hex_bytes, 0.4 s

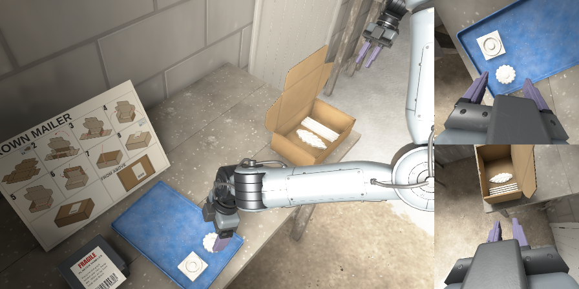R 522 642 982, -39 83 -39, -71 0 71, 26. L 12 780 409, -20 98 -6, -28 0 96, 77. Base. Camera 1630, 2 74 67, 100 -3 0

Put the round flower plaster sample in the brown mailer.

800800800800800800B9D7AB7F89078108037F42D8800800800
